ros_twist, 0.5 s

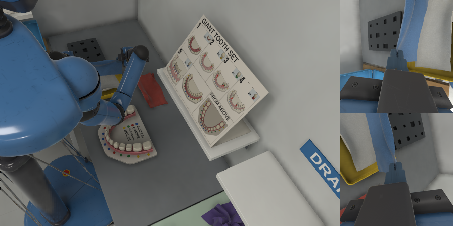R 565 102 178, 7 71 -70, 49 59 64, 3. L 403 234 180, 64 27 -72, -48 -59 -65, 3. Base. Camera -205 -684 1252, 51 28 -81, 61 -79 10

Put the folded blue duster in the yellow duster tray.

right_twist: {linear: {x: -0.001, y: 0.111, z: -0.026}, angular: {x: -0.05, y: 0.05, z: 0.40}}
right_gripper: {position: 0.005}
left_twist: {linear: {x: -0.047, y: 0.043, z: -0.025}, angular: {x: -0.06, y: 0.04, z: 0.38}}
left_gripper: {position: 0.005}
cmd_vel: {linear: {x: 0.000, y: 0.000}, angular: {z: 0.000}}
